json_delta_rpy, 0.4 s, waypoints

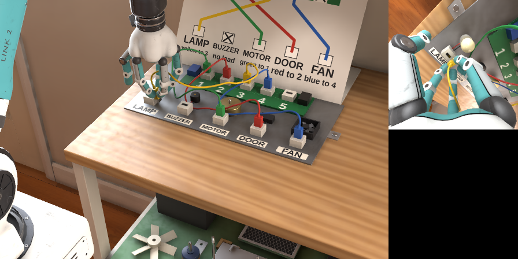R 614 57 868, 0 -1 -100, 0 -100 1, 55, tips 0 -73 147, 14 -5 151, 10 13 147, -10 13 147, -15 -5 151. Base. Camera -264 -532 1583, 68 39 -62, 47 -88 -4

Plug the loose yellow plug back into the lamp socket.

{"arm": {"position": {"x": 0.9, "y": 11.8, "z": 15.6}, "thumb": {"thumb_x": 0.0, "thumb_y": -0.1, "thumb_z": 0.0}, "index": {"index_x": -4.0, "index_y": 0.2, "index_z": -2.1}, "middle": {"middle_x": -0.2, "middle_y": 0.0, "middle_z": 0.0}, "ring": {"ring_x": 0.1, "ring_y": -0.1, "ring_z": 0.0}, "little": {"little_x": 4.2, "little_y": 0.3, "little_z": -2.2}}, "base": {"forward": 0.1, "left": 0.0, "turn_left": 0.0}}
